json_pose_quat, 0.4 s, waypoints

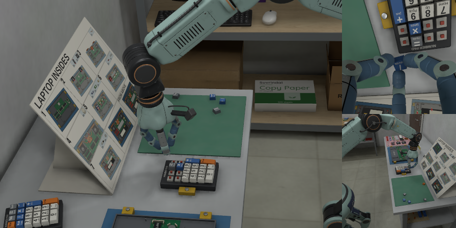R 556 181 72, -11 -10 -99, 69 71 -15, 15, tips 0 -16 147, 13 7 147, -14 8 147. Base. Camera 338 1250 960, 14 -80 -59, -99 -12 -8
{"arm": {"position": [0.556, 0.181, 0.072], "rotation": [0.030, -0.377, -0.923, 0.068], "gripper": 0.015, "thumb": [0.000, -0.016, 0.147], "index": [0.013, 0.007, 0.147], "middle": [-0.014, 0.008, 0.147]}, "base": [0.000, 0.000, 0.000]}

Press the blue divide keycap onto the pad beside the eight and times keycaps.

{"arm": {"position": [0.522, 0.229, 0.054], "rotation": [0.049, -0.418, -0.902, 0.100], "gripper": 0.000, "thumb": [0.000, -0.013, 0.146], "index": [0.011, 0.006, 0.145], "middle": [-0.011, 0.006, 0.145]}, "base": [0.001, 0.000, -0.001]}
